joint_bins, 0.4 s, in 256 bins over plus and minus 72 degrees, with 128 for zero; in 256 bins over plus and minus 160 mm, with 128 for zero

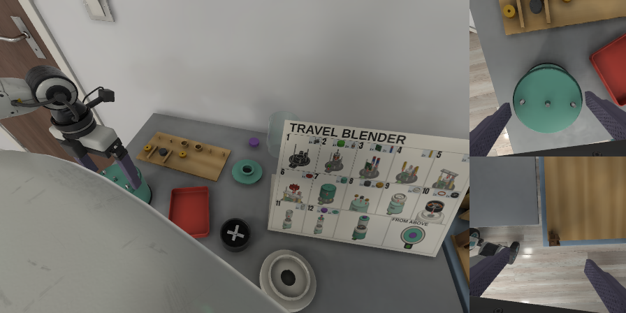R joints 43 92 -42 123 -89 90 22, 329 -410 964, 0 0 -100, 18 -98 0, 128. L joints 97 116 -110 123 -100 80 25, 227 503 883, 0 0 -100, 29 -96 1, 127. Torso joints 392. Base. Head 36 49. Camera 133 46 1357, 53 39 -75, 59 -81 0

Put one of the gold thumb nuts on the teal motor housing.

128 128 128 128 128 128 128 255 128 108 132 114 134 129 135 196 128 128 128 128 128 128
